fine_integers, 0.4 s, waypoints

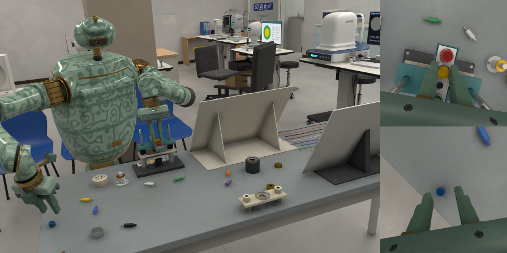R 483 -503 65, -15 30 -94, 89 46 1, 34. L 505 -64 138, 29 -18 -94, -50 -86 1, 18. Base. Camera 1373 -869 603, -62 71 -34, 77 64 -7
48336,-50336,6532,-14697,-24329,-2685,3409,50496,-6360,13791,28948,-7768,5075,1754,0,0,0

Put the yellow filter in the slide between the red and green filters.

48342,-50355,6517,-14699,-24326,-2686,3409,50428,-6428,13370,28957,-7776,5075,0,-12,-13,-1
